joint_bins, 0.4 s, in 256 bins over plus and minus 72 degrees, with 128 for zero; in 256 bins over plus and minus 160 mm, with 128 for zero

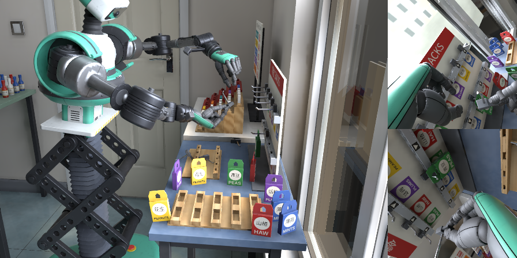R joints 80 30 -109 117 -20 -59 -87, 496 79 208, 72 57 40, 41 12 -90, 0, tips 15 39 125, 16 54 126, 7 45 63, -10 43 56, -22 42 51. L joints 86 67 -73 120 79 -40 4, 518 119 299, 34 -19 -92, -57 73 -36, 10, tips 15 -29 125, 15 -65 126, 6 -43 74, -10 -40 66, -22 -39 60. Torso joints 257. Base. Camera 528 -1213 583, -11 94 -33, 99 11 0

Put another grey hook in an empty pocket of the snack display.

122 121 126 123 109 112 127 0 128 128 128 128 128 128 128 128 128 128 128 128 128 128 128 127 127 128 129 140 122 108 27 128 128 128 128 128 128 128 128 128 128 128 128 128 128 128 128 128 128 128
